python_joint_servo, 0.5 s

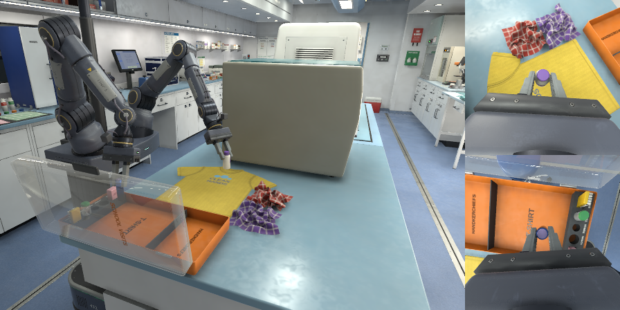R joints 3 23 -6 124 -66 42 122, 381 -341 151, 9 -36 -93, -98 -22 0, 22. L joints -12 47 -3 99 -33 0 6, 600 52 150, 55 -33 -77, -52 -85 0, 31. Torso joints 595. Base. Camera 1057 -1016 579, -35 87 -34, 93 38 2
right.servo_j([0.052, 0.398, -0.104, 2.160, -1.148, 0.729, 2.135])
right.gripper.move(0.022)
left.servo_j([-0.208, 0.821, -0.060, 1.730, -0.576, 0.008, 0.098])
left.gripper.move(0.031)
torso.move(0.595)
base.move(0.000, 0.000, 0.000)

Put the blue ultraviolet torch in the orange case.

right.servo_j([0.053, 0.326, -0.171, 2.297, -1.164, 0.725, 2.350])
right.gripper.move(0.019)
left.servo_j([0.030, 0.725, 0.229, 1.958, -0.738, 0.011, -0.092])
left.gripper.move(0.027)
